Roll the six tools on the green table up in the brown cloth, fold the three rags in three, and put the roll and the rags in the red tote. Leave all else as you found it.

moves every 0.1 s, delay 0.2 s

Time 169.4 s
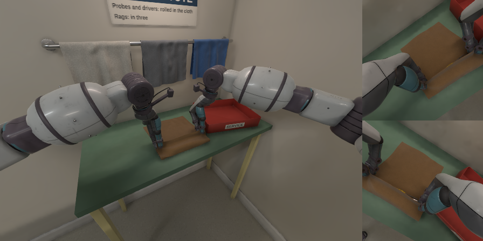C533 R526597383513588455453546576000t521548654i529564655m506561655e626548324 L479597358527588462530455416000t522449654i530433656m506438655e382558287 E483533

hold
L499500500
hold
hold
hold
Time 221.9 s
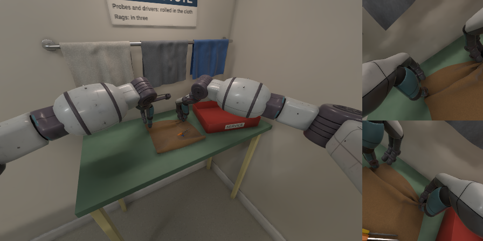C533 R506603420499600502445498583000t522550652i530569654m506568653e614556330 L458599402499600503542503409025t522465653i530419654m506419654e389552294 E483533

L507499486499504500500
L506501487499504500500
L505503489
L504506493500502500500
L502507497
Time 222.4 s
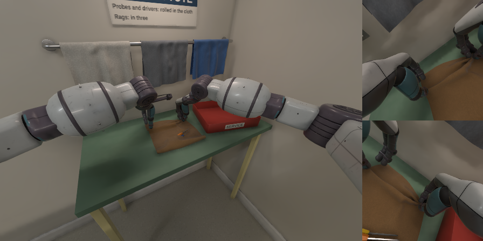C533 R506603420499600502445498583000t522550652i530569654m506568653e614556330 L462598395499600502536502407025t522465653i530419654m506419654e386551292 E483533

L501508500
L500509501
L500509501
L500508500
L500506500
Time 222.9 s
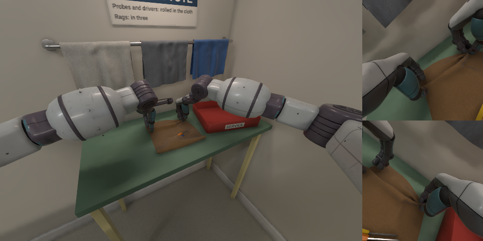C533 R506603420499600502445498583000t522550652i530569654m506568653e614556330 L462601394499600502535502406025t522465653i530419654m506419654e386554291 E483533

hold
hold
hold
Lt500497500i500502500m500503500
Lt500496500i500504500m500504500
Lt500496500m500504500
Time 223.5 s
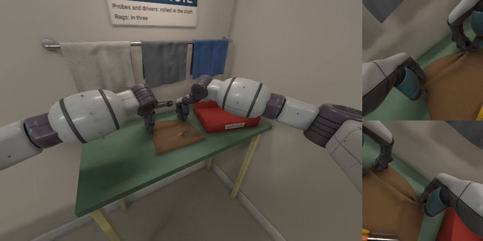C533 R506603420499600502445498583000t522550652i530569654m506568653e614556330 L462603394499600502535502406024t522464653i530420654m506419654e386555291 E483533

Lt500496500i500504500m500504500
Li500504500m500504500
Lt500497500i500504500m500504500
Lt499497500i500504500m500504500
Lt499496500i500504500m500504500
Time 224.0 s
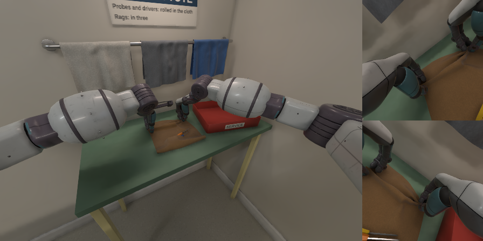C533 R506603420499600502445498583000t522550652i530569654m506568653e614556330 L462603394499600502535502406013t522459653i530426654m506426654e386555291 E483533

Lt500496500i500505500m500505500
Lt500496500i500505500m500505500
Lt500496500i500505500m500505500
Lt500495500i500505500m500505500
Lt500495500i500505500m500505500
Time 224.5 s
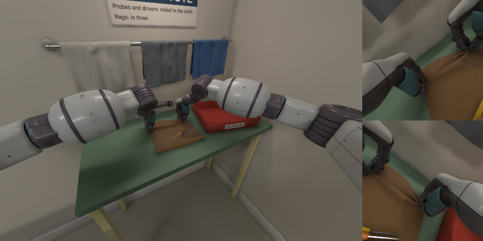C533 R506603420499600502445498583000t522550652i530569654m506568653e614556330 L462603394499600502535502406000t522454653i530433655m506434654e386555291 E483533

Lt500494500i500506499m500505500
Lt500493500
L500502500t500493498i500507498m500502499
Lt501487495i499511496m500504497
Lt501481493i499515495m500506497
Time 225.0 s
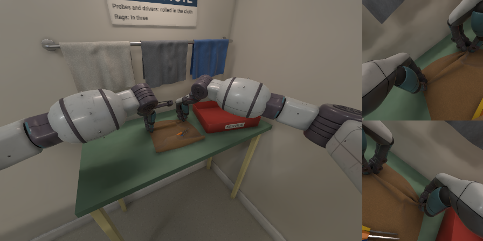C533 R506603420499600502445498583000t522550652i530569654m506568653e614556330 L462603394499600502535502406000t522452655i530434656m506438655e386554291 E483533

hold
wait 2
R501500500 L500500500
R501497499 L501497500e499495500
R502492498 L501492498501500500500e498492500
R502487497501500501500 L502487496
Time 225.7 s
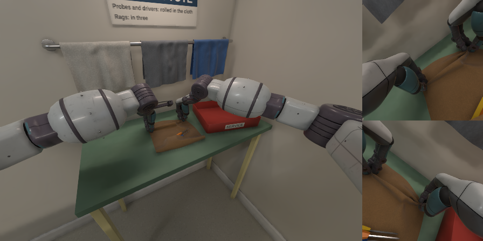C533 R506603419499600501445498583000t522550652i530569654m506568653e615556330 L463603394499600502535502406000t521453654i531436655m506440654e386554291 E483533

R503483495 L502483494501501501500
R504481493502500501500e509490496 L503481494502501501500
R505480492502500501500 L505481492502501501500
R506481490502500501500 L506481490502501501500
R507481487501500501500 L507481487502501501500
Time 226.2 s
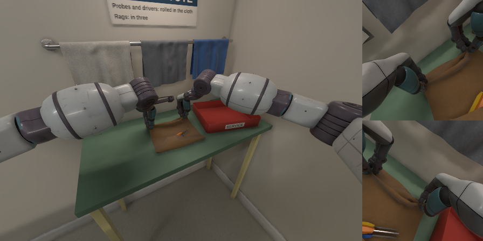C533 R508594417497600504445495583000t522550652i530569654m506568653e618552328 L464594391498600505534505406000t521453654i531436655m506440654e384550291 E483533

R508480485502500502500 L507481485502501501500
R509481483502500502500 L509482483502501501500e496490498
R510483481502500502500 L510483482503501501500e498490499
R511485479502500502500 L511486480503501501500e497492498
R512487478502500502500 L511489479503501501500e497495498
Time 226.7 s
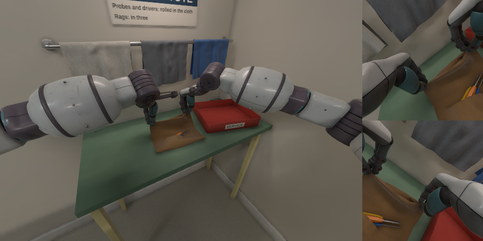C533 R511585409495600508445491583000t522550652i530569654m506568653e625550325 L468585384497600509532510406000t521453654i531436655m506440654e383546290 E483533

R513490477502500502500 L511491478503501501500e499496499
R512492478502500502500 L511492479503501501500e499496499
R510494481502500501500 L510493483
R508496485501500501500 L507496487501500501500
R505498492 L504498493
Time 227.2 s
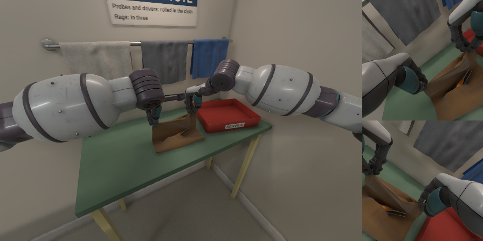C533 R518579397491599513446484582000t522550652i530569654m506568653e637548315 L474580373495599516530517406000t521453654i531436655m506440654e381543289 E483533

R502499497 L502500497500500500500
R500500499500500500500 L501500499
hold
hold
hold
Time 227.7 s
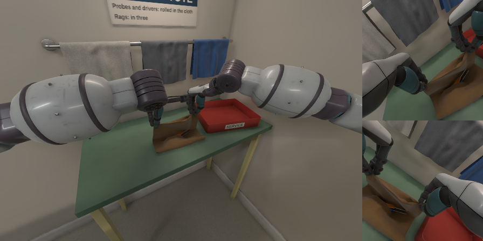C533 R519579395491599514446483582000t522550652i530569654m506568653e639548313 L475579371495598517530517406000t521453654i531436655m506440654e381543289 E483533

hold
R501500497 L502500498
R503500494501500500500 L503500494501500500500
R507500489502500501500 L506500489502501501500
R509500484502500502500 L507500486502501501500
R511502480502499502500 L510501482503501501500e500499500
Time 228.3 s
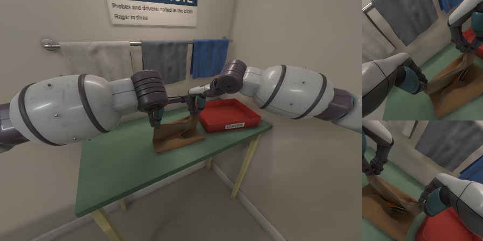C533 R520579393490598515446482582000t522550652i530569654m506568653e640548312 L476579369495598517530518406000t521453654i531436655m506440654e381543289 E483533

R512504478503500502500 L510503481503501501500e502499501
R512506478503500502500 L511505480504501502500e502501502
R511508479503500503500e519497478 L510508480504500501500e503505502
R510511481503500503500 L510511482504500501500e505507503
R509513483503500503500m500498500 L509514484503500502500e504508503
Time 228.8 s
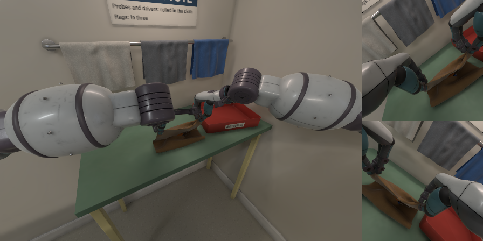C533 R526581382486597521447475581000t522550652i530569654m506568653e651547301 L481581359493597525528526407000t521453654i531436655m506440654e381544289 E483533

R508517484503499502500 L508517486503500502500e504509503
R507519486503499502500 L507518487503501501500e503510501
R506519488502500502500i500492497 L506519489503501501500e502511501
R506519490502500502500t501510497 L505518491503501501500e502511501
R505519492 L504519493e503510501
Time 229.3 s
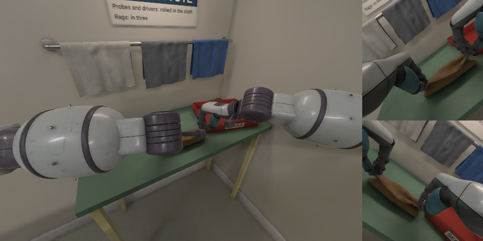C533 R530589374482595526448468579000t522550652i530569654m505567653e658548291 L485589352491595531526532409000t521453654i531436655m506440654e383549290 E483533

R504517494501500501500 L503517494501500500500
R503514496m501498499 L502515496
R501511497 L501511498
R500508498 L501507499
R500505499 L500504499
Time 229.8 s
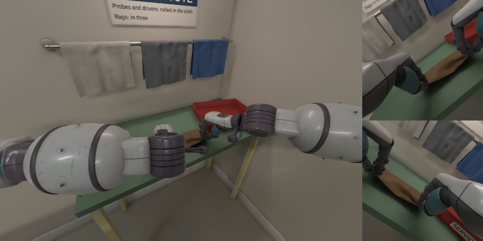C533 R531596371481594528448466578000t522550652i530569654m506567653e660549287 L486597349491594533526534410000t521453654i531436655m506440654e384554290 E483533

L500502499
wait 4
Rt500508498i499493498m500499500
Rt500501499i500498499m500502500
Rt499493501i500504500m500506501
Rt499491501i500506500m500507501
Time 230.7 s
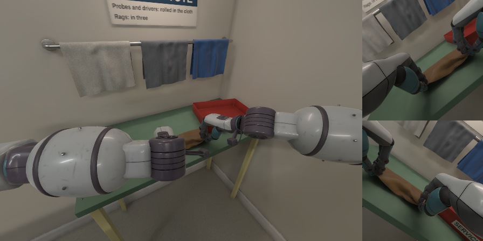C533 R531598371481594528448466578000t522550652i530569654m506568653e660549287 L486598349491594533526534410000t521453654i531436655m506440654e384555290 E483533

Rt499491501i500506501
Rt500496501i500503501
hold
hold
hold
hold
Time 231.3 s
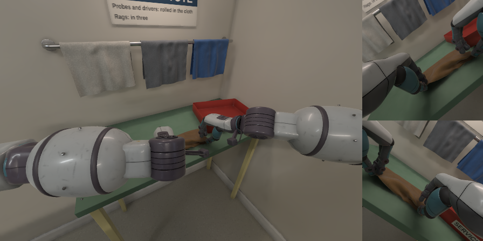C533 R531598371481594528448466578014t521541654i530575655m506575655e660549287 L486598349491594533526534410000t521453654i531436655m506440654e384555290 E483533

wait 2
R501500499
R501500498
R502500497500500499500
R502501495499500499500
R503501494498500499500
R504501493498500498500
R505500492498500498500
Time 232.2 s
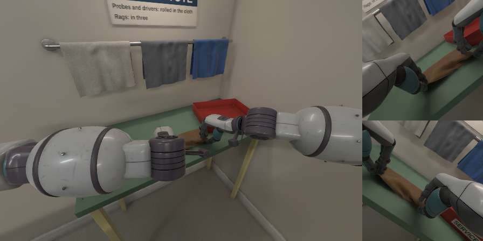C533 R532599369482595526447468579014t521541654i530575655m506575655e661549286 L486598349491594533526534410000t521453654i531436655m506440654e384555290 E483533

R505501491498500499500
R505501492498500499500
R504501492497500498500
R503501493
R503501495498500499500
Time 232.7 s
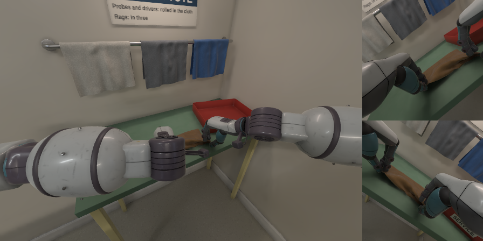C533 R535599365485596523447472580014t521541654i530575655m506575655e662547284 L486598349491594533526534410000t521453654i531436655m506440654e384555290 E483533

R502501496
R501500498
hold
hold
hold
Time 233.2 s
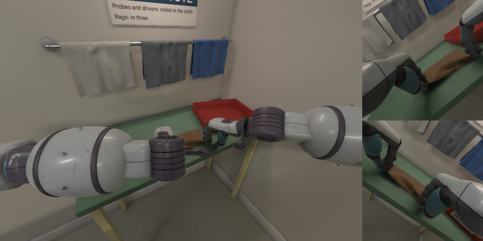C533 R536599363486597521446474580014t521541654i530575655m506575655e663547283 L486598349491594533526534410000t521453654i531436655m506440654e384555290 E483533

R500499500 Lt501486496i499507498m500498500
R500497500 Lt500511501i500483503m499475504
R500495500 Lt500538501i499461503m500455503
R500493500t500499500m500501500 Lt501543500i499453500m501455500
R500491501t500496500i500504500m500504500 Lt500536498i499464498m501473498
R500491502t500492500i500507500m500508500 Li500481496m500483497
R499492502t500490500i500510500m500510500 Li500490497
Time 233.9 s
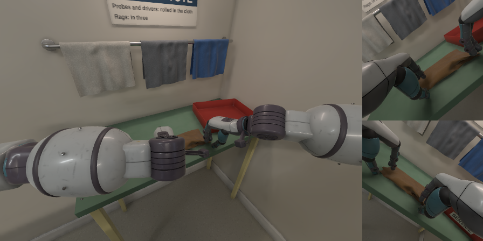C533 R536597363485597521446474580015t521541654i530575655m506576655e663546283 L486598349491594533526534410074t522489655i530397659m506394657e384555290 E483533

R498493503501500500500t500489500i500511500m500511500 Lt500503499
R498494504t500489500i500511500m500510500 L500499500i500497499
R498496504501500501500t500489500i500511500m500510500 L500498500
R498496504t500489500i500510500m500510500 L500496500
R498496504501500501500t500489500i500510500m500511500 L501494500
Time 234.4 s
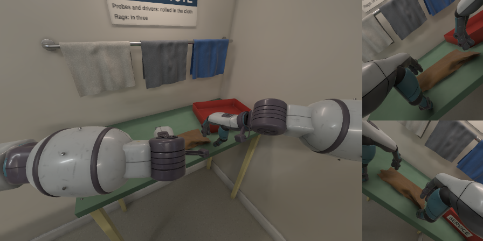C533 R535593364485596522446474580046t521525654i530591655m506591654e662546284 L486598349491594533526534410099t521502653i530382655m505382654e384555290 E483533

R497495504t500489500i500510500m500511500 L501492500
R497496504501500501500t501489500i500511500m500511500 L501492499
R498496504t501489500i500511500m500511500 L500491499e500492501
R498496504501500501500t500489500i500511500m500511500 L500491500
R497496504 L500491501
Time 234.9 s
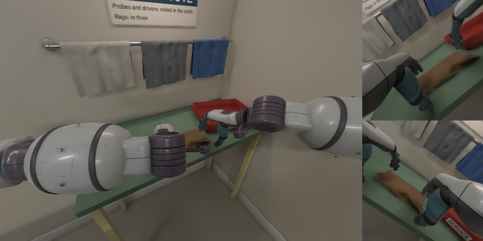C533 R534591366484596524447471580081t521508654i530609655m506609655e662547285 L487595348491594533526534410100t521502653i530382655m505382654e384553290 E483533

R497497505501500500500 L499492503
R497498507501500500500 L498493506
R496499508501500501500t500499500 L496494509
R496500508501500501500 L495495511
R495501509 L495495513e498494499
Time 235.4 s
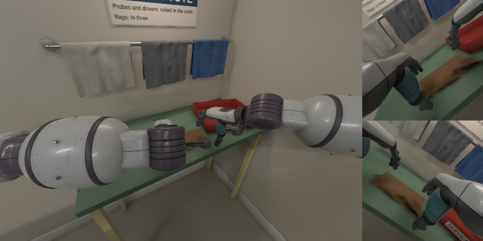C533 R532590369483595525447470579099t521498654i530618655m506618655e661547287 L486591350491594533526534410100t521502653i530382655m505382654e384551291 E483533

R495501509 L495495513e498493499
R495501510501500500500 L495495514
R496501510e494499508 L494496513
R495501509 L494496513
R495500509 L494497514
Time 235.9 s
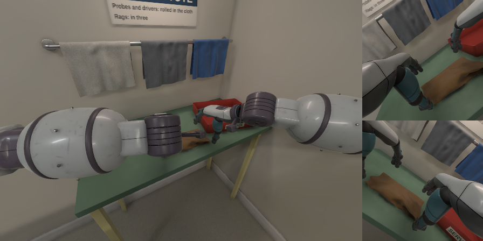C533 R530590374482595526447469579100t521497654i530618655m506618655e658549291 L483588357491594532526534410100t521502653i530382655m505382654e383548290 E483533

R495501509 L494499514
R495501509501500501500 L494501514
R495501509 L494502514e497497498
R495501509 L493502514
R495501509 L493502514
